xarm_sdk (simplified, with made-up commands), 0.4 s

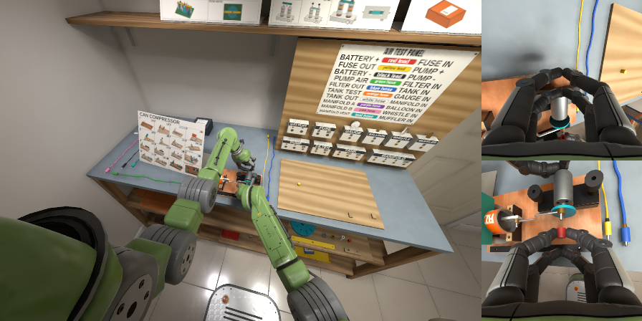R 537 96 68, 55 22 -81, 3 -97 -24, 8, tips 18 -12 147, 18 12 147, -18 5 146, -18 -6 145. L 689 103 76, 18 -40 -90, 0 -91 41, 0, tips 18 7 146, 18 -6 146, -18 -6 144, -18 7 146. Base. Camera 112 19 772, 65 15 -74, 23 -97 0
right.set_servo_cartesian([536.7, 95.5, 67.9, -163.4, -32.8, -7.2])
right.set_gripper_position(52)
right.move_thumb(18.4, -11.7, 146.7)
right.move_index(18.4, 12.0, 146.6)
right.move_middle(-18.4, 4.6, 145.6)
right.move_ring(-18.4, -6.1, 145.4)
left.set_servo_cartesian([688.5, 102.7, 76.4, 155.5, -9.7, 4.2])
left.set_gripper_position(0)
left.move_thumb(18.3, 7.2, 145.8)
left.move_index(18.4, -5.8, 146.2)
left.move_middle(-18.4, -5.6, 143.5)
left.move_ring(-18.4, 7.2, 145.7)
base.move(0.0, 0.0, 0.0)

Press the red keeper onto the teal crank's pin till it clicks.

right.set_servo_cartesian([537.3, 95.0, 66.7, -163.4, -32.8, -7.2])
right.set_gripper_position(0)
right.move_thumb(18.4, 2.3, 140.7)
right.move_index(18.4, -8.0, 137.6)
right.move_middle(-18.4, -12.4, 136.6)
right.move_ring(-18.4, 10.9, 137.4)
left.set_servo_cartesian([684.9, 102.2, 71.7, 155.6, -9.2, 4.2])
left.move_thumb(18.2, 4.7, 144.9)
left.move_index(18.4, -1.9, 144.5)
left.move_middle(-18.4, -5.8, 144.6)
left.move_ring(-18.4, 3.2, 143.9)
